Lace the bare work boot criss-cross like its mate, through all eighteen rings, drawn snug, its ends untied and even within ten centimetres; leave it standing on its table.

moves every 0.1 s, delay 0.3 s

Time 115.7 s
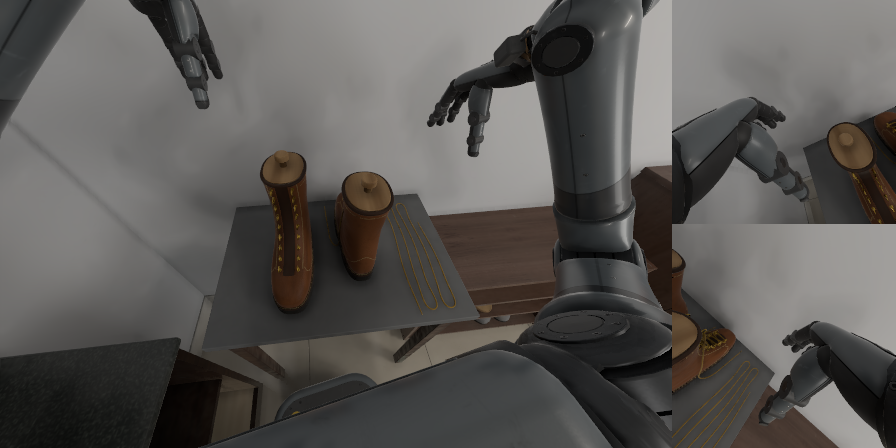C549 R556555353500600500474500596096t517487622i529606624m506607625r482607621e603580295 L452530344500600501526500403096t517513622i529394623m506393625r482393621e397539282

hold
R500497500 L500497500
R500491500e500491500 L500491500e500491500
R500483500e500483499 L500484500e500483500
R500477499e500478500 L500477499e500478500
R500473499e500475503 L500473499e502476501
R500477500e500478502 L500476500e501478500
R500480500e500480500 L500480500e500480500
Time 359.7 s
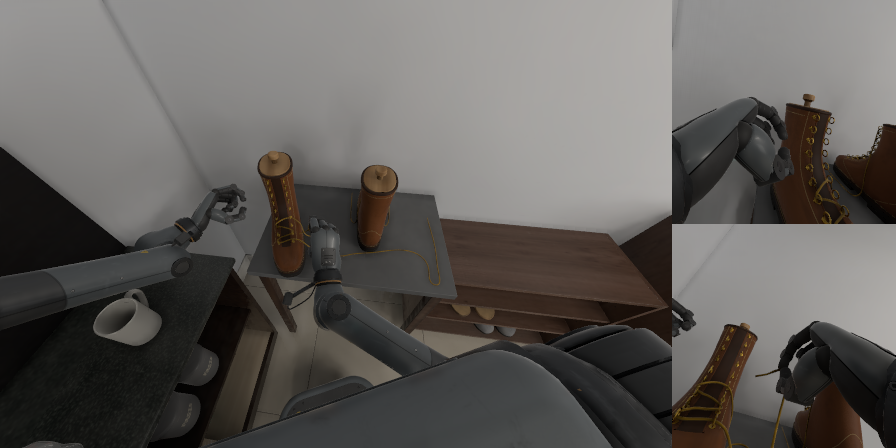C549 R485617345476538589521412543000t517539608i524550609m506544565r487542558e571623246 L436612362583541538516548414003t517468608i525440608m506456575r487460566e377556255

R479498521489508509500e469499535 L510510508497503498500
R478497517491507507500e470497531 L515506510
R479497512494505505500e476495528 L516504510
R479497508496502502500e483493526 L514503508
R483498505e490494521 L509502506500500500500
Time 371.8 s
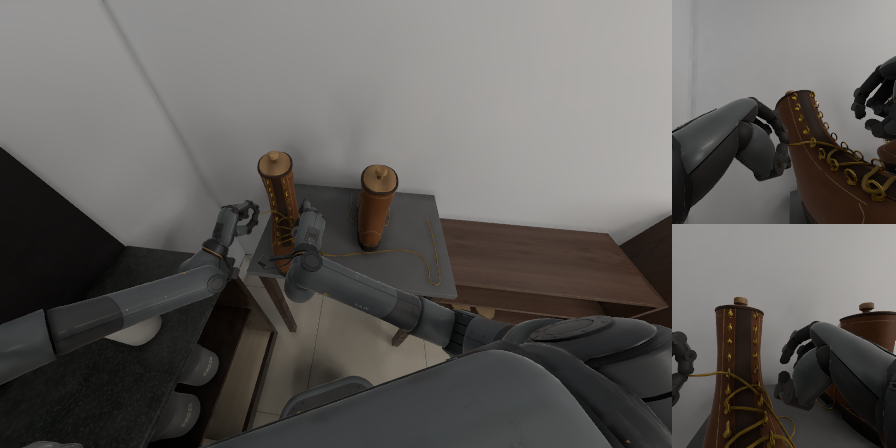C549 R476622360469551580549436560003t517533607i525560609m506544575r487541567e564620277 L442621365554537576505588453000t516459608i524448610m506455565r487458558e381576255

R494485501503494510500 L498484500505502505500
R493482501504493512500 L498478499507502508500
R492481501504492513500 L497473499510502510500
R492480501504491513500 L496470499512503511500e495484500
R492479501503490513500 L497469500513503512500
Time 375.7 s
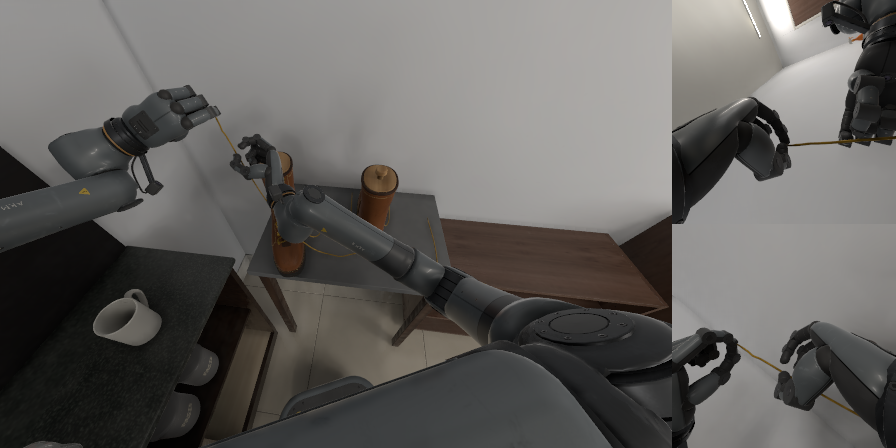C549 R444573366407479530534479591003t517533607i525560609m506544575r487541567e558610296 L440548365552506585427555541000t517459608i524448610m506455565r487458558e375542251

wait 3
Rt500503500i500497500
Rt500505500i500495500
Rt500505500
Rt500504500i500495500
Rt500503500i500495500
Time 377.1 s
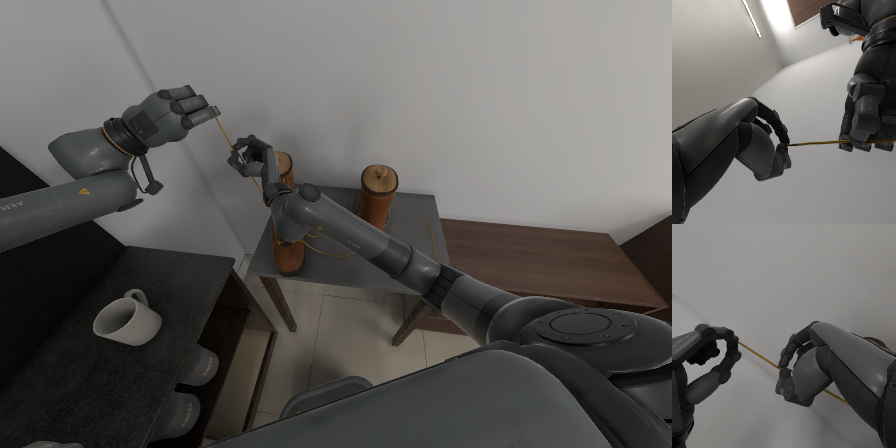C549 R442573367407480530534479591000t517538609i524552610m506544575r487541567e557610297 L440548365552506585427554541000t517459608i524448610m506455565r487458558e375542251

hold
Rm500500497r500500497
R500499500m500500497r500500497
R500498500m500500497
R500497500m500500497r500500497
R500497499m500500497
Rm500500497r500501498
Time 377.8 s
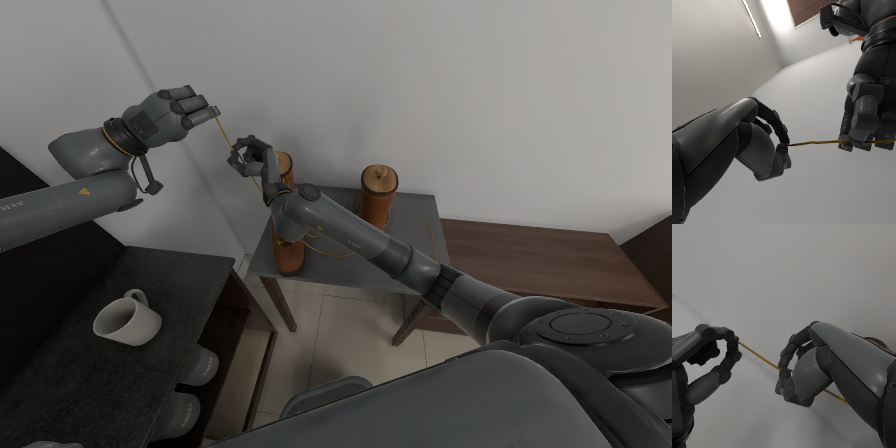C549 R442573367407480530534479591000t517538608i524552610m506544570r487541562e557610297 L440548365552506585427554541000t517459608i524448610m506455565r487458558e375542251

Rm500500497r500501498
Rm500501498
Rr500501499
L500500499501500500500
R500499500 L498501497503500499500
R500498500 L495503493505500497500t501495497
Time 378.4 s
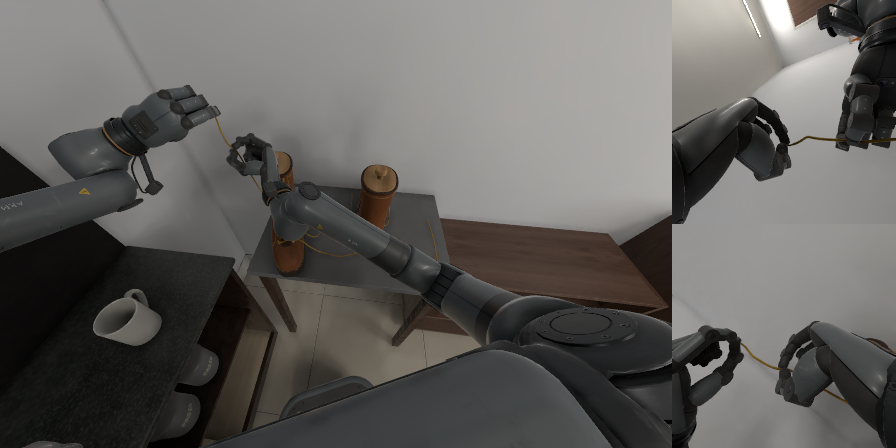C549 R442572367407480530534479591000t517538608i524552610m506544565r487542558e557609298 L440548365552506585427554541000t517459608i524448610m506455565r487458558e375542251

R500497500 L492505487508500495500t501498498i500502498m500501502r500501502
R500496500 L491506484510500494500t501504499i500496499m500500506r500501505
R500496500 L492506486509500494500t501508499i501492499r500501505
R500496500 L494505490507501496500t501508500i501491500m500500506r500500506
R500497500 L497502494504501498500m500501505r500501505
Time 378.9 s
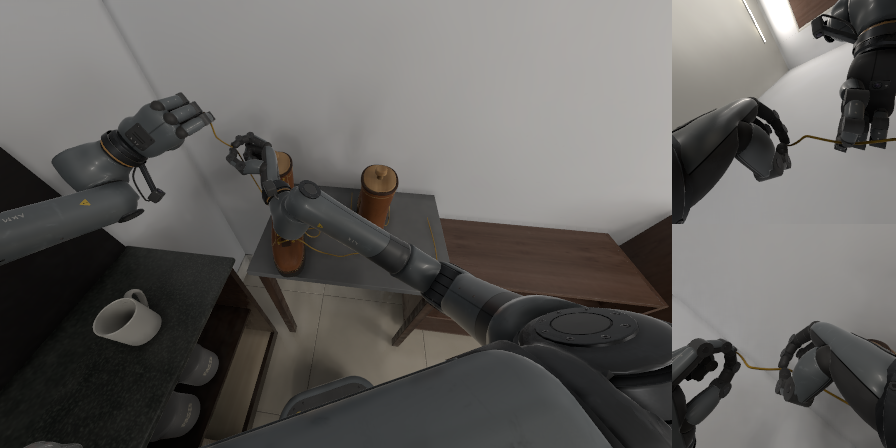C549 R442571367407480530534479591000t517538608i524552610m506545565r487542558e557609298 L437549361552495586430554546000t516460608i524448610m506456566r487458559e374544249

R500497500 L498500496i500498500
L495499492m500500502
R501496499501499500500 L492500486499500501500
R500487500504498499500 L491501483496500502500
R500476500507496497500 L491503485492500503500
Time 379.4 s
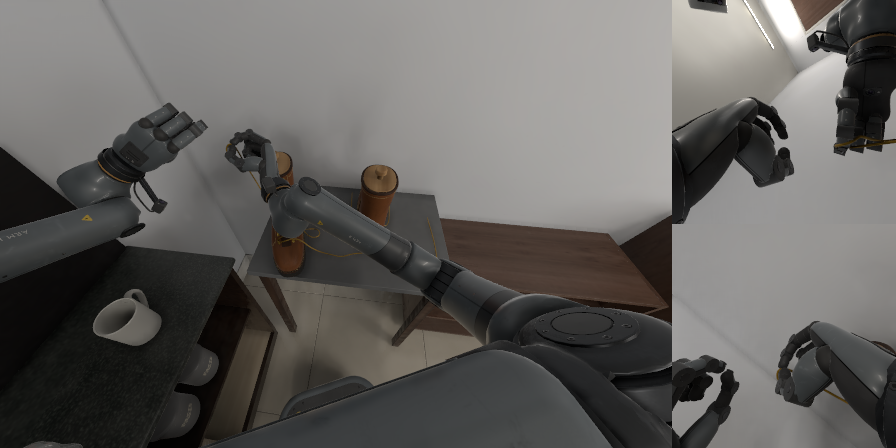C549 R442569367407480530534479591000t517538608i524552610m506545565r487542558e557608299 L434550356552485584433554551004t517468608i525439609m506457575r487460567e373547246

R501465501510493495500 L494505491488500505500
R501455502512490494500 L498507496485500507500
R501450502514490494500 L499509499483500509500
R499450500515490493500 L499508499483500509500
R495449496515489493500e515437529 L499507499485500509500
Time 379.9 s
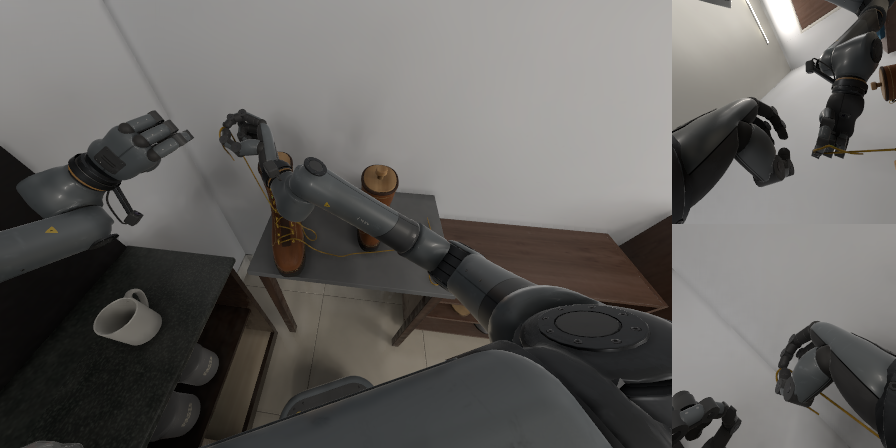C549 R442557367404482520525466591000t517538608i524552610m506545565r487542558e561601306 L430553350552500586429556543004t517468608i525439609m506456575r487460567e372543238

R493450494514489493500e513430525 L500507499487500508500
R492451493514490493500e507432518 L499505499490500506500
R491450493514490492500e500437512 L499503499493500504500
R491450492514490492500e497445507
R491450492515490493500e492457504 Le500498499
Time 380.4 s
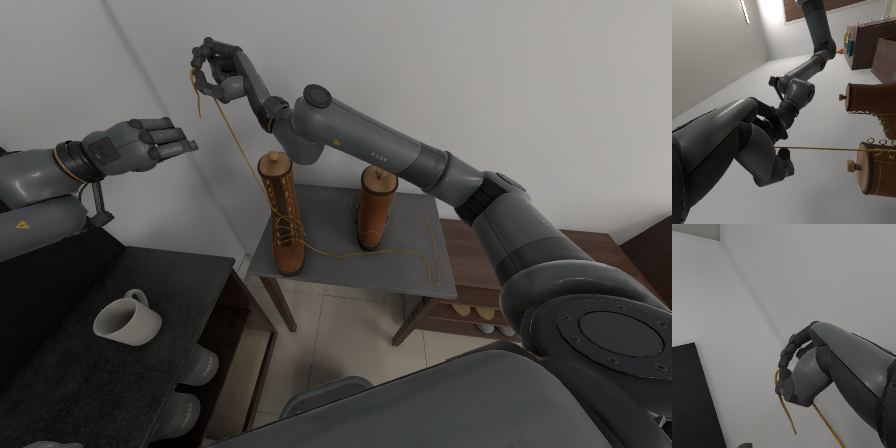C549 R440530365400492497502441581000t517538608i524552610m506545565r487542558e568571321 L430558349549532581420553527004t517468608i525439609m506456575r487460567e372537234

R490451492515491493500e486470503
R490451492514491493500 L501500500500500500500
R492459494511492494500
R494468496509494496500
R497480497506496498500 L500499500
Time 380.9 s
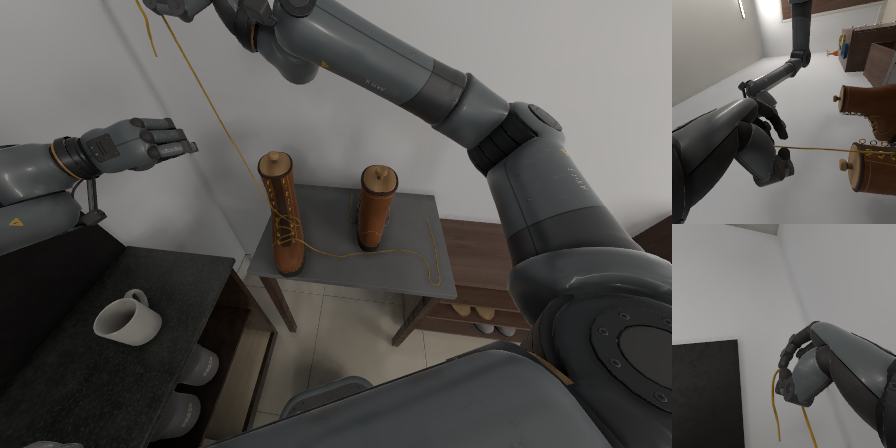C549 R434503360403509478479422560000t517538608i524551610m506545565r487542558e565545325 L429559349548537580419553525004t517468608i525439609m506456575r487460567e372536234

R499491498503498499500
R500496499
hold
L500500500
hold
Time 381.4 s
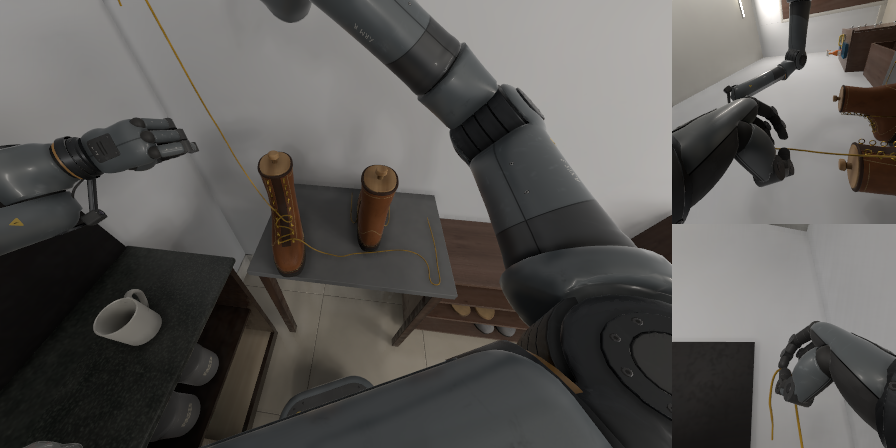C549 R432490358406518471470417547000t517538608i524551609m506545565r487542558e556540326 L430559349548537580419553525004t517468608i525439609m506456575r487460567e372536234

hold
hold
hold
hold
hold
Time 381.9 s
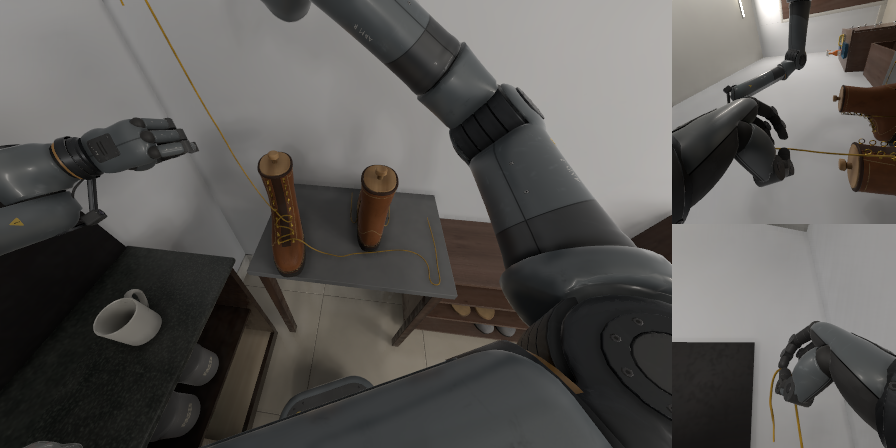C549 R432490358406517471470417548000t517538608i524551609m506545565r487542558e556540326 L429559349548537580419553525004t517468608i525439609m506456575r487460567e372536234

hold
hold
hold
R500497500
R500493499
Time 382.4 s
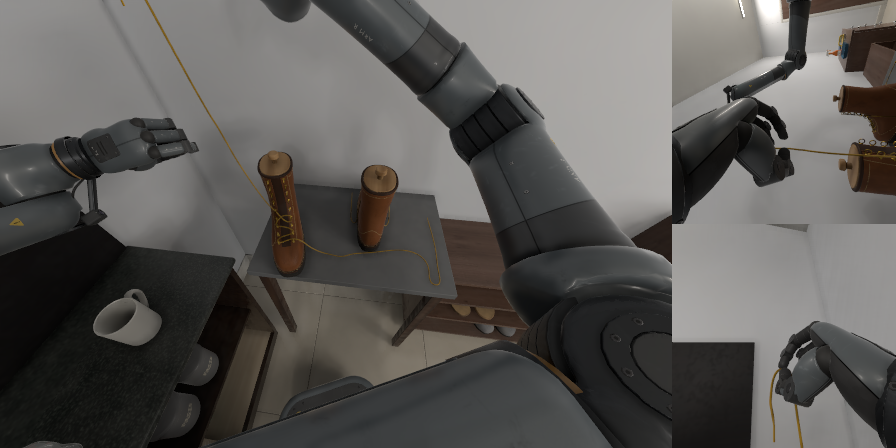C549 R432490358406517471470417548000t517538608i524551609m506545565r487542558e556540326 L429559349548537580419553525004t517468608i525439609m506456575r487460567e372536234

R500488498
R501484498
R500483498
R500485499
R500489499
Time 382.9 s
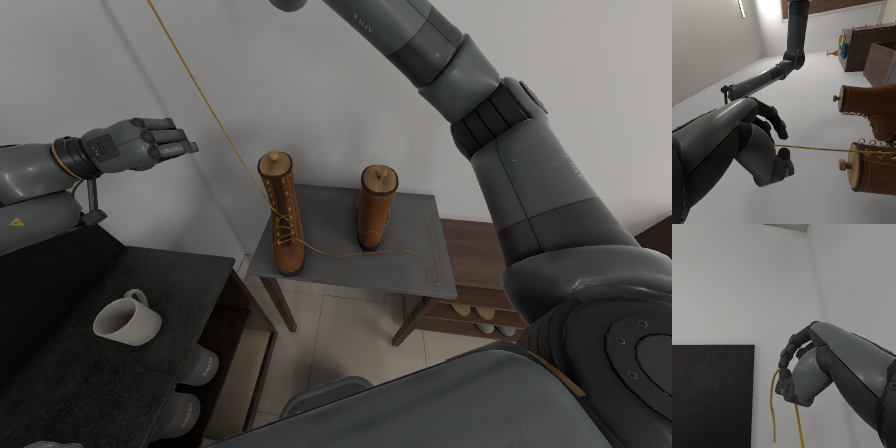C549 R432487358406517471470417548000t517538608i524551609m506545565r487542558e556538326 L429559349548537580419553525004t517468608i525439609m506456575r487460567e372536234

R500493499
hold
hold
hold
hold
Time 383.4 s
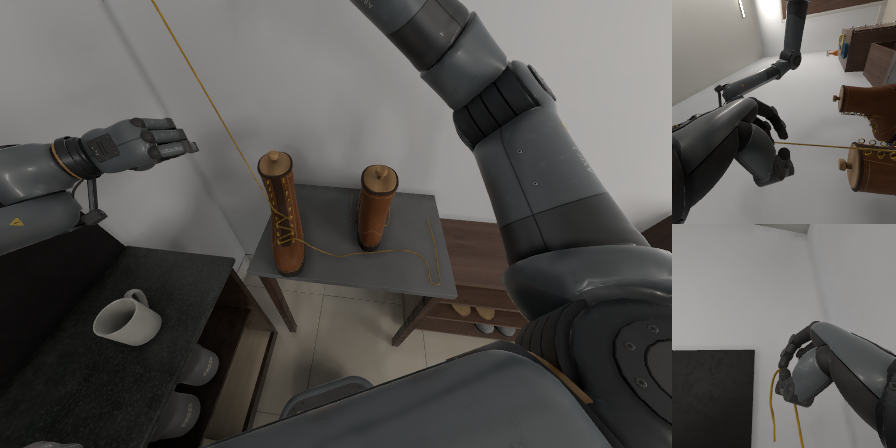C549 R432481357406517471470417548000t517538608i524551609m506545565r487542558e554534325 L429559349548537580419553525004t517468608i525439609m506456575r487460567e372536234

L501501499500499497500t500498500i500501500
R501500499 L502503499501498494500t500497499i500502499m500500499r500500499
R501501499499501500500 L504507498501496490500t500498500i500501500m500500499r500500499
R500501499 L506511497501494487500t500498499i500502499
R500501498500500501500 L508515497501492485500t501497499i500503499m500500497r500500497
R500502499 L510517497500491484500t500501500i500500501m500500501r500500501
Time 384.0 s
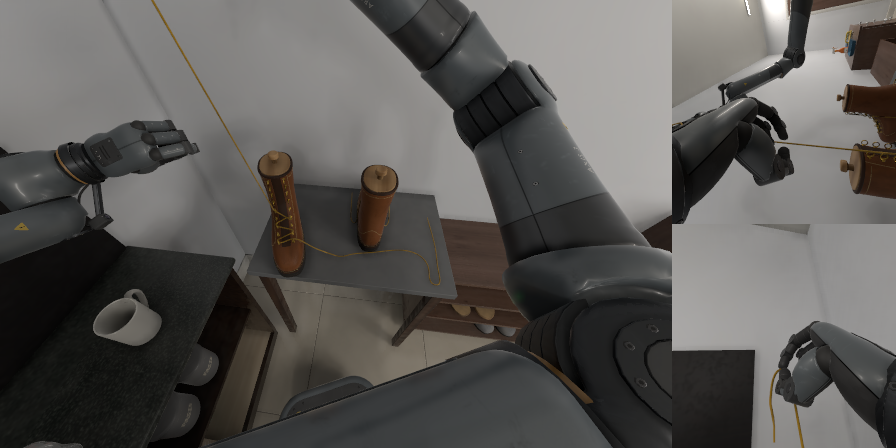C549 R432481357406517471470417548000t517538608i524551609m506545565r487542558e555534326 L430560349548533581422558523002t517466607i525441608m506456575r487460567e372537234

L511519496499490483500i500499501r500500501
L512520496499490484500e499510502
L512521496498489485500
L513520496497489486500
L514521495495489486500
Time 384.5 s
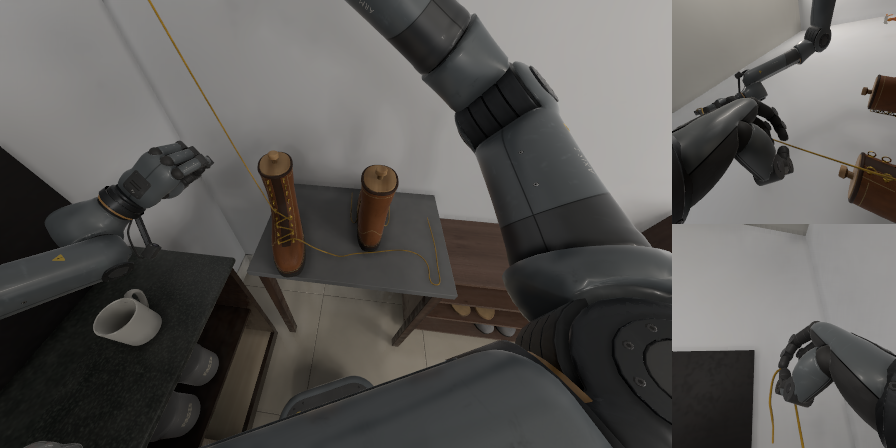C549 R432482357406516471471417548000t517538608i524551609m506545565r487542558e555534325 L435568348543520588440579512001t517466607i525441609m506456575r487460566e371543232

L514522496495489486500
L514522496495488486500
L514522497494488487500
L513522498493488487500
L513522500493488487500
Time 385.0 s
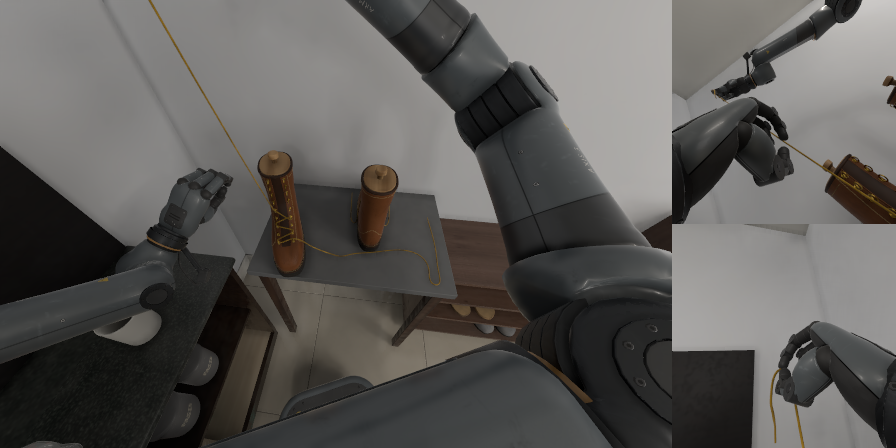C549 R432481357406516471471417548000t517538608i524551609m506545565r487542558e555534326 L441580346529517594463593495002t517467607i525441609m506456575r487460566e371550236

L513522502493488488500e508523521
L513522505492488488500
L512522509492488488500
L511522511491488489500
L511522513491488489500
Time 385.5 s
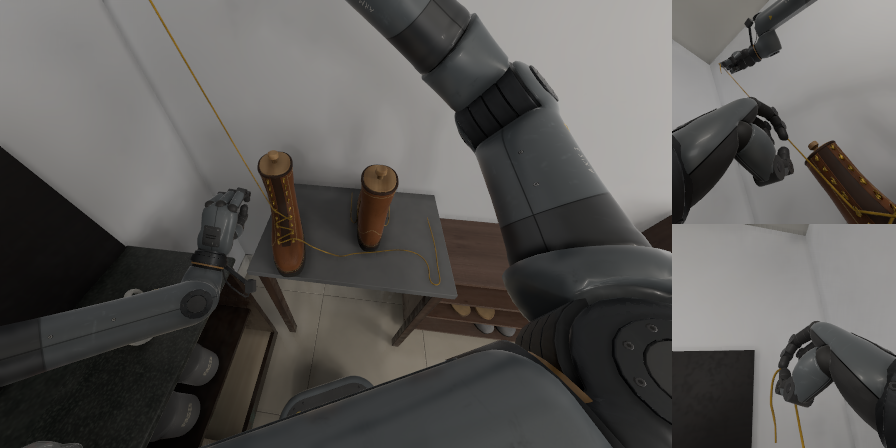C549 R432481357406516471471417548000t517538608i524551609m506545565r487542558e555534326 L448592346512524596490597477002t517467607i525441609m506456575r487460566e374563244

L510522513491488489500
L510523513490488489500
L510522514490488489500
L511522514489489489500
L511522514489489489500e524518518
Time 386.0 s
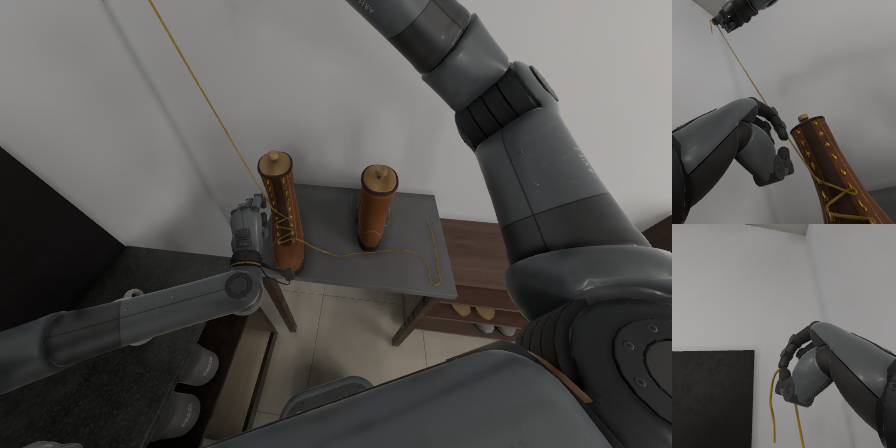C549 R432481357406516471471417548000t517538608i524551609m506545565r487542558e555534326 L453605352497539592517591462002t517467607i525441609m506456575r487460566e383578256

L509520513490490491500
L508517511492492492500
R500500499 L505512507494494495500
L503505503497497497500
L501502501
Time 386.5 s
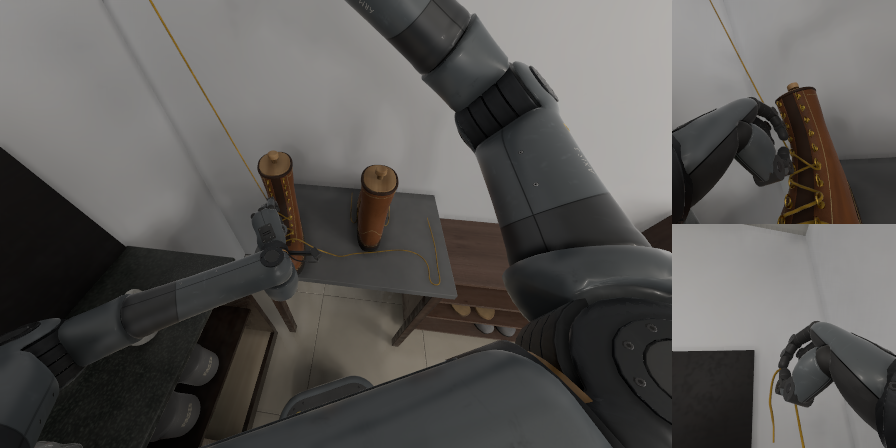C549 R432482357406516471471417548000t517538608i524551609m506545565r487542558e555534326 L458618359489558581543576452002t517467607i525441609m506456575r487460566e395590265

hold
hold
hold
hold
hold
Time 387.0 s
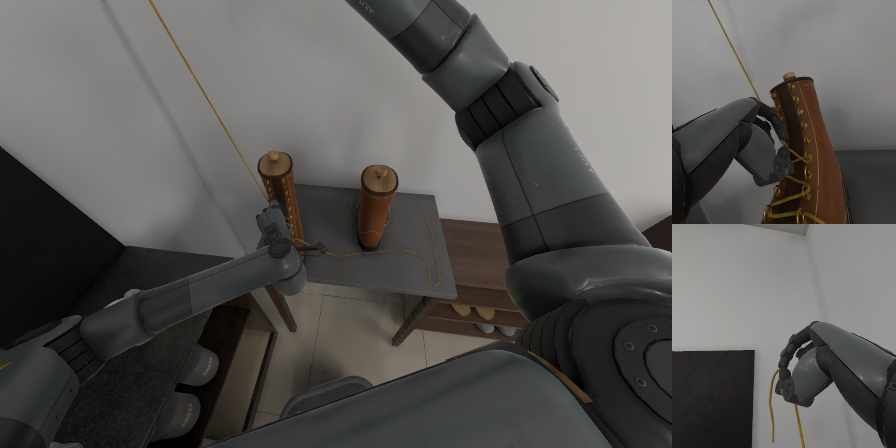C549 R432482357406516471471417548000t517538608i524551609m506545565r487542558e555534326 L459621361488561578548572450002t517467607i525441609m506456575r487460566e399593267

hold
hold
L499501501499501502500
L498503504498502504500
L497506506499502504500
L497508508499503504500
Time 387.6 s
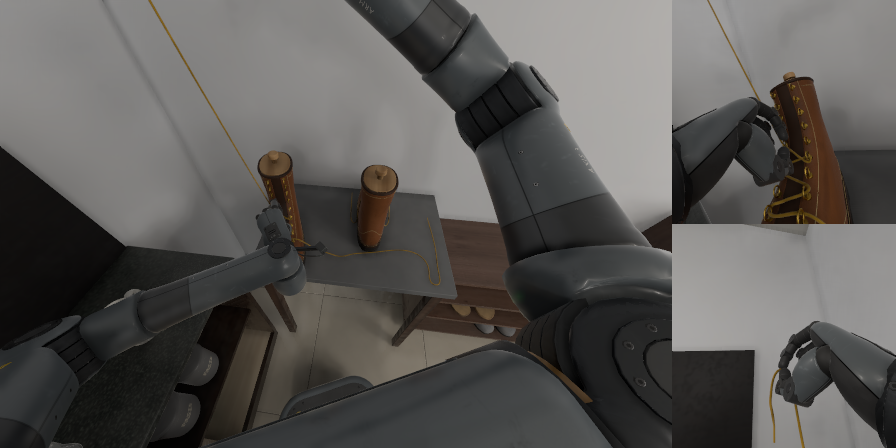C549 R432482357406516471471417548000t517538608i524551609m506545565r487542558e555534326 L459621361488561578548573450002t517467607i525441609m506456575r487460566e399593267

L498507507
L499504505
hold
hold
L500500500
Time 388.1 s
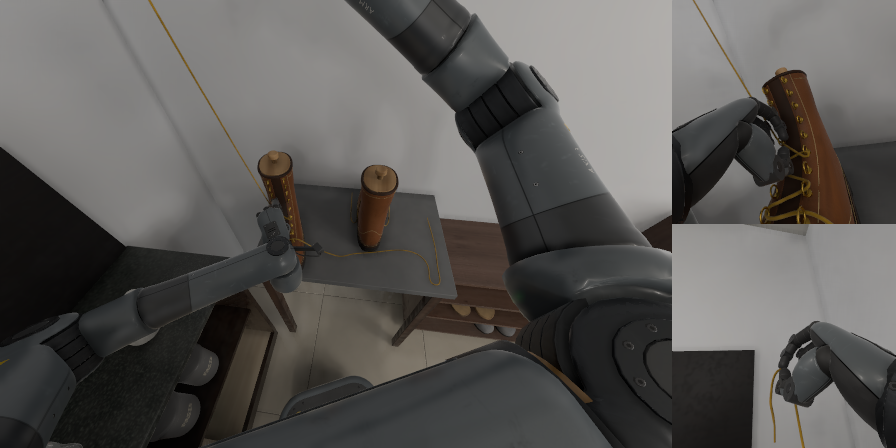C549 R432482357406516471471417549000t517538608i524551609m506545565r487542558e555534326 L458624364487562577541574447002t517467607i525441609m506456575r487460566e399591267

L500500500500500501500
hold
hold
L500500500
L500501501
hold
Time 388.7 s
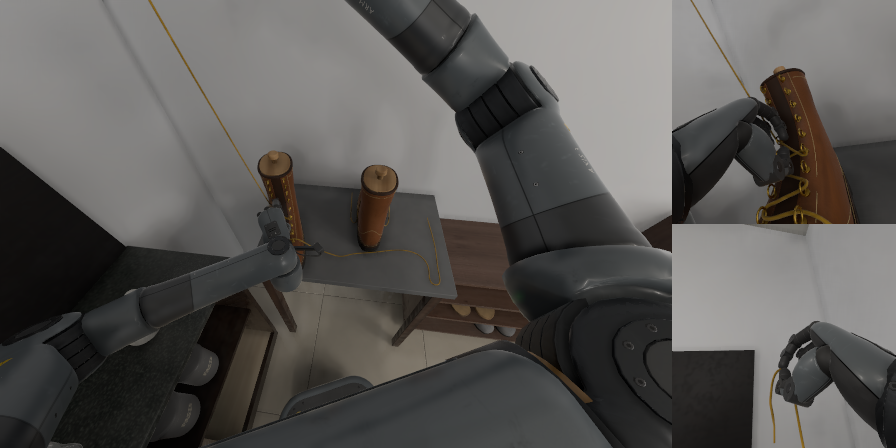C549 R432482357406516471471417548000t517538608i524551609m506545565r487542558e555534326 L458625365487562577540575447002t517467607i525441609m506456575r487460566e399592268

L499501502
L499502502
L500502502
L500500500
Lt500500501
hold
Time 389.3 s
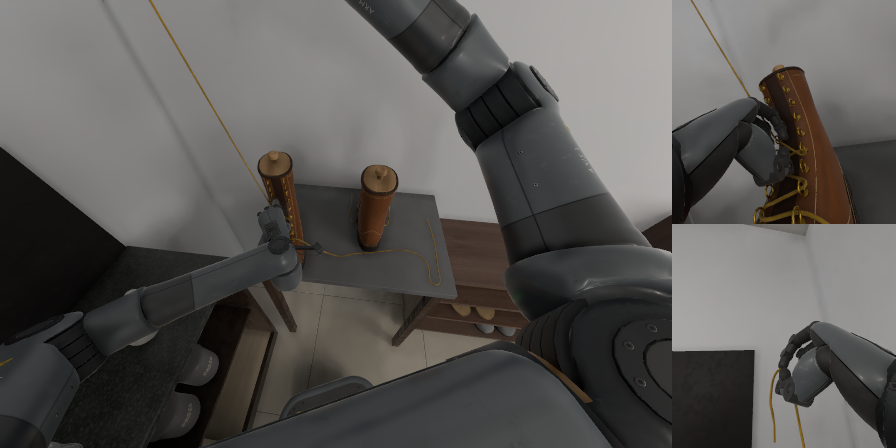C549 R432482357406516471471417548000t517538608i524551609m506545565r487542558e555534326 L458625366487562577540575447002t517467607i525441609m506456575r487460566e400592268

hold
hold
hold
hold
hold
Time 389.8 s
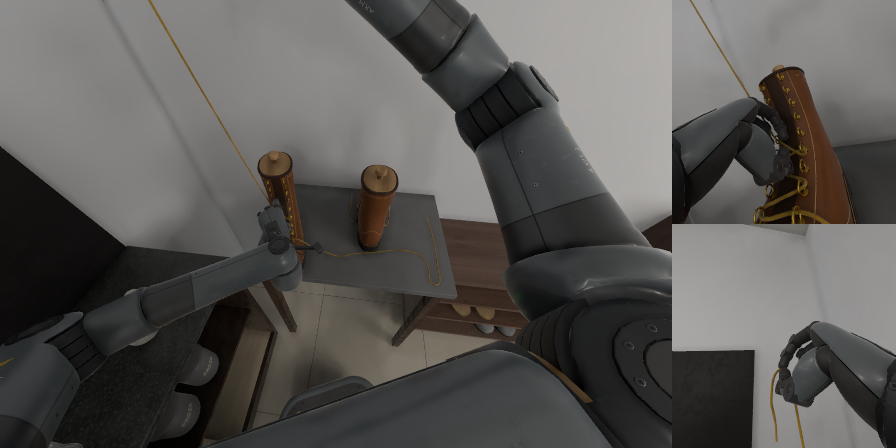C549 R432482357406516471471417548000t517538608i524551609m506545565r487542558e555534326 L458625365487562577540575447002t517467608i525441609m506456575r487460566e400592268

hold
hold
L500501501
Lt500496500i499504500
Lt500495500i499505500
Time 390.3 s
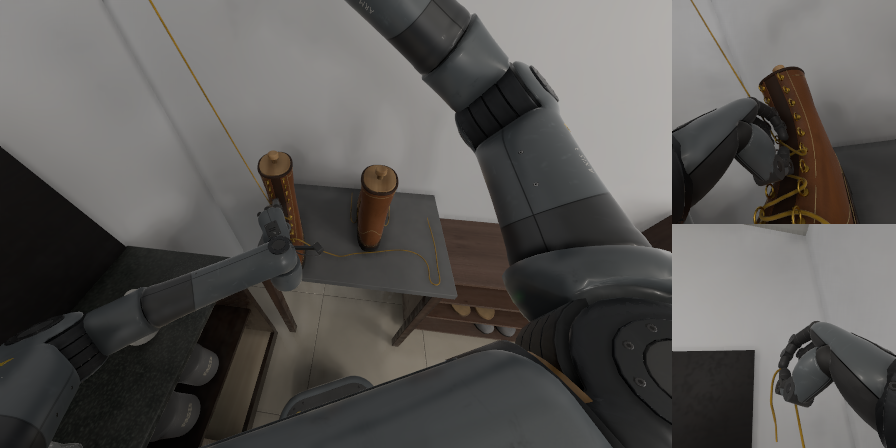C549 R432482357406516471471417548000t517538608i524551609m506545565r487542558e555534326 L458625365487562577540575447002t517467608i525441609m506456575r487460566e400592268

Li499505500
Lt500496500i499505500
Lt500497500i499505499
Lt500497500i499505499
L499501502t500496500i499505499
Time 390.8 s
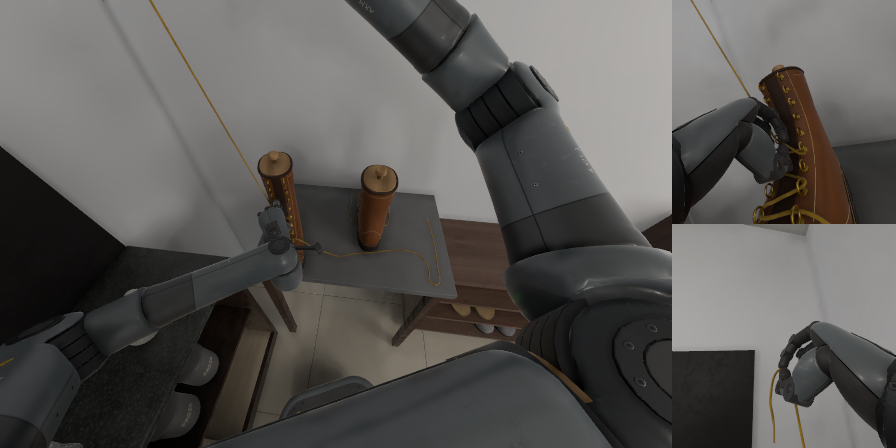C549 R432482357406516471471417548000t517538608i524551609m506545565r487542558e555534326 L458625366487562577540575447000t517463608i525445609m506456575r487460566e400592268

Lt500498500
L499500501t501498499i500503498m500500499
Lt501495497i500505496m500500497r500500497
hold
L500501502m500500497r500500497
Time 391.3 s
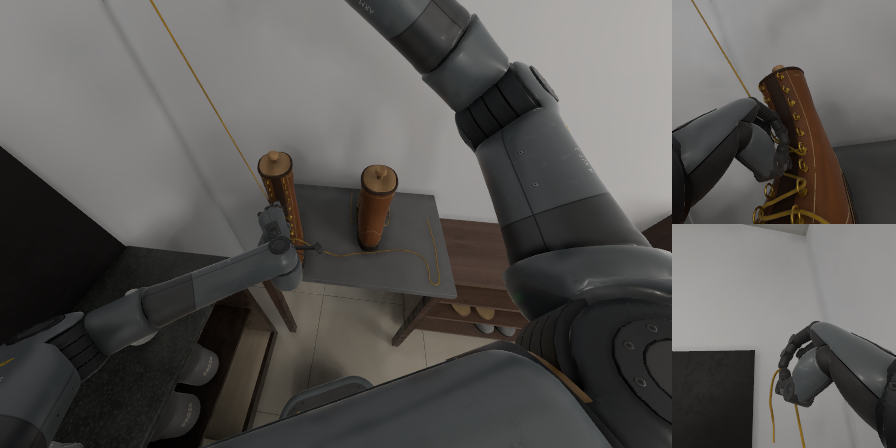C549 R432482357406516471471417548000t517538608i524551609m506545565r487542558e555534326 L458625366487562577540575447000t517461608i524450610m506456575r487460566e400592268

Lt501495498m500500497r500500497
Lm500500497r500500497
Lm500500497
Lm500500497r500500497
Lm500500497r500499498
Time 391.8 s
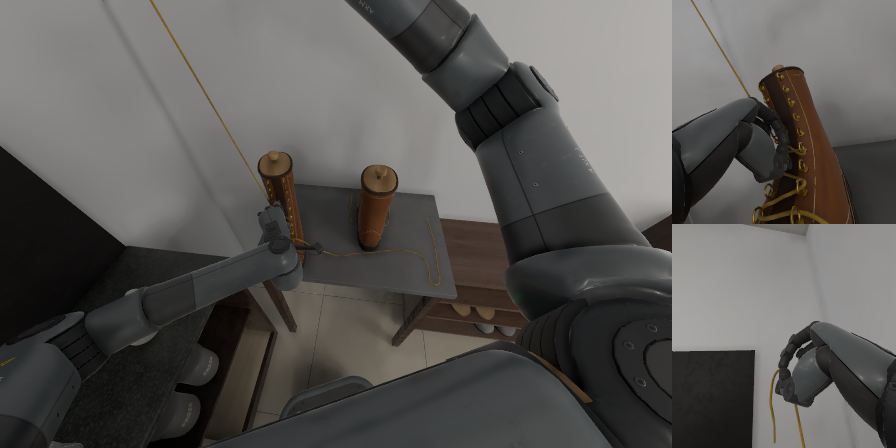C549 R432482357406516471471417548000t517538608i524551609m506545565r487542558e555534326 L458625366487562577540575447000t517461608i524450609m506456571r487460562e400592268

L499501501m500500497r500499498
L499500501r500499499
L500500500r500499499
L500498498
L500497496
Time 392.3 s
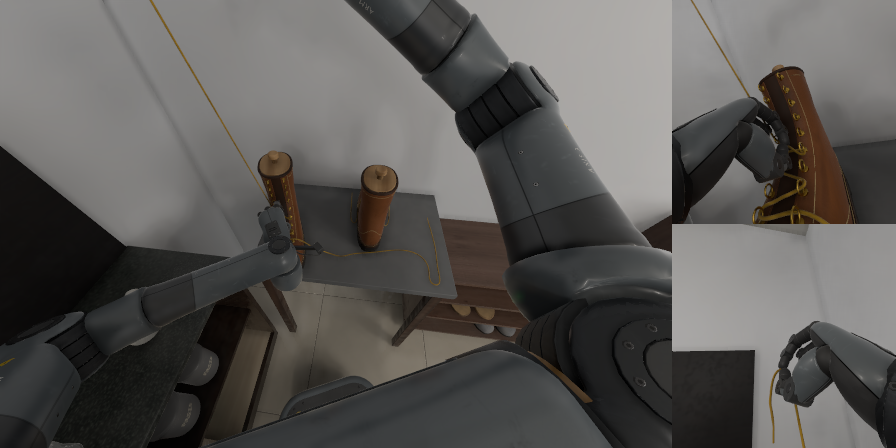C549 R432482357406516471471417548000t517538608i524551609m506545565r487542558e555534326 L458625366487562577540575447000t517461608i524450609m506456566r487459559e400592268

L501497496
L501498497
hold
L500499499
hold
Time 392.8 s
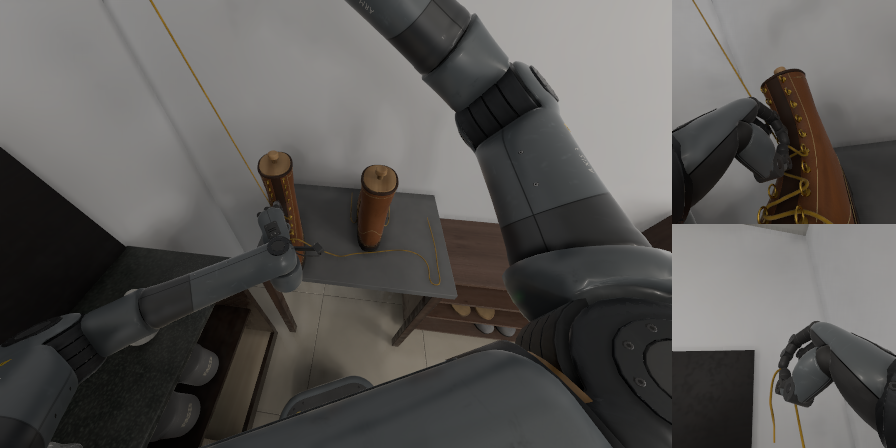C549 R432482357406516471471417548000t517538608i524551609m506545565r487542558e555534326 L458624364487562577540575447000t517461608i524450609m506456565r487458558e399592267

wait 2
R500504500 L502500498
R500509500 L503499496
R500515500 L505498493
R500518499 L507498491
R500515499501499499500 L508497492
